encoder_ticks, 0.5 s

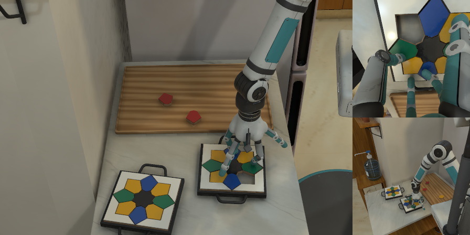R joints -37 31 123 0 25 87, 400 257 42, 0 0 -100, 64 -76 0, 51, tips 0 -34 147, 106 -35 135, 20 27 147, -20 27 147, -107 -35 134. Torso joints 675. Base. Camera 347 1320 1138, 17 -72 -67, -98 -20 -4
1627,2403,3452,2047,2337,3038,51,0,-34,147,106,-35,135,20,27,147,-20,27,147,-107,-35,134,675,0,0,2048

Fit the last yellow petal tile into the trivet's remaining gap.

1637,2379,3465,2057,2345,2996,52,0,-34,147,113,-37,129,21,28,146,-20,27,147,-113,-36,129,675,0,0,2048
